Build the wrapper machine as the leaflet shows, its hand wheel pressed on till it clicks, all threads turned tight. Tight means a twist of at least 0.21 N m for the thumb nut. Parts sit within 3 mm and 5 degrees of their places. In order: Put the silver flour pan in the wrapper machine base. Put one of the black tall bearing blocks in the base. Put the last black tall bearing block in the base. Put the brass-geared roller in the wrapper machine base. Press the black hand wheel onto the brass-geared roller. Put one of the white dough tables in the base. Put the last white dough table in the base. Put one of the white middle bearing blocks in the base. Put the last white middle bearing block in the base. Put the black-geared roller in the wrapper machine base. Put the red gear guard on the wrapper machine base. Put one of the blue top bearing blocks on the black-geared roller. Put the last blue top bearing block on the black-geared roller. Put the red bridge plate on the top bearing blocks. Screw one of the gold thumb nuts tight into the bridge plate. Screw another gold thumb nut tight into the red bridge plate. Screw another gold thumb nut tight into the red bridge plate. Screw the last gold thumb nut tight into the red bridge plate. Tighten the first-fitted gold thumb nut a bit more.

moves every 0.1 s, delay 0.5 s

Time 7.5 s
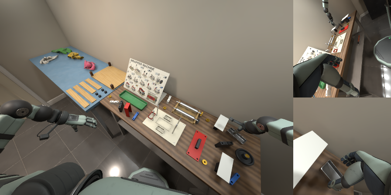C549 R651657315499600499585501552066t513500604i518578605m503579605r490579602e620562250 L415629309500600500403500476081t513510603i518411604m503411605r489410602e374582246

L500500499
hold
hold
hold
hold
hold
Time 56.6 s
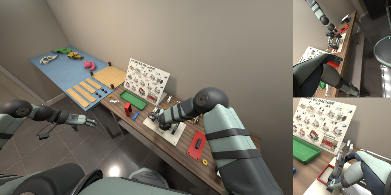C549 R518659347455582535560499580070t514499605i520582606m505581605r492536547e550558297 L415629310500600500403500476081t513509604i520412605m505411605r492466555e374580246

Rt500501500i500501500m500501500
Rt500501500
Rt499500500i500501500m500501500
Rt499500500m500501500
Rt499500501i500501501
Rt500496500i500504500m500505500
Rt499495499i500505499r500499504
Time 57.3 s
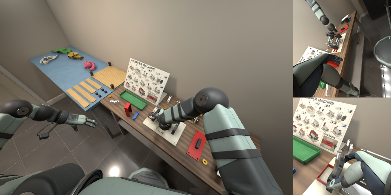C549 R518659347455582535560499580073t515497604i520583605m506582605r492536547e550558297 L415629310500600500403500476081t513509604i520412605m505411605r492466555e374580247

Rt499497499
Rt498498499i499502499r500499504
Rt499500500r500499504
Ri500499500r500499504
Rr500499504
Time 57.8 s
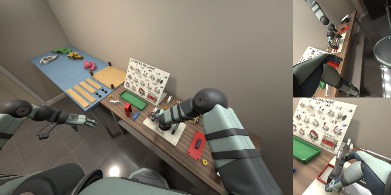C549 R518660346456583535560499580080t514492604i520589604m506586606r492536547e550559297 L415629310500600500403500476081t513509604i520412605m505411605r492466555e374580246

Rt500501501i500501500
Rt500502501
R500498498
R501495499t500503501
R504488500i500499501
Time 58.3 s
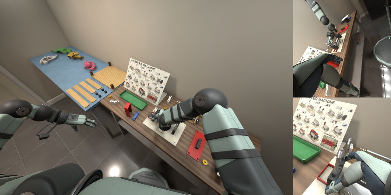C549 R518660346456583535560499580080t513489603i520588604m506588605r492534554e550559296 L415629309500600500403500476081t513509604i520412605m505411605r492466555e374580246

R508479501500500499500t500508502i500496501m500496500r500500499
R519478505498500497500t500499500i500499501m500501500r500499500
R535484512495501494500m500501500r500500501
R549493517493501492500r500500501
R557501520493500491500
R561504521492500490500
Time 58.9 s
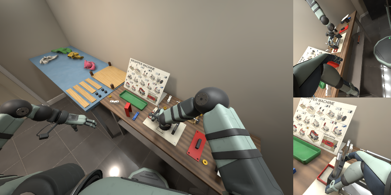C549 R519658346456583535560499580080t513491604i520589604m506588605r492534555e550557296 L415629309500600500403500476081t513509604i520412605m505411605r492466555e374580246

R561505521492501489500
R561505521492501489500
R561505520492500490500
R560505520492500490500
R559505520493501490500
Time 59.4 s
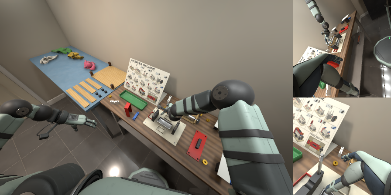C549 R538652353466590527560499580080t512491604i520586605m506588606r492534556e560549293 L415629310500600500403500476081t513509604i520412605m505411605r492466555e374580246

R550504517494501491500
R538502512495501494500
R523501506497500496500
R511500502
hold
